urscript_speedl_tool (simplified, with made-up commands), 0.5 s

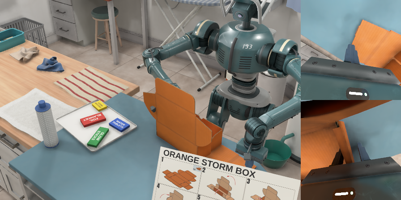R 39 1066 1370, -10 99 5, -66 -11 74, 40. L 352 1042 1044, -1 100 0, -77 -1 64, 0. Base. Camera 1086, -2 55 83, 100 4 0

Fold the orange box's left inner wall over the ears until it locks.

right: speedl(in_tool([0.000, 0.000, 0.000, 0.00, 0.00, 0.00]), a=5)
right: rq_move(162)
left: speedl(in_tool([0.010, -0.037, 0.065, 0.01, 0.01, 0.24]), a=5)
left: rq_move(255)
set_base([0.000, 0.000, 0.000])
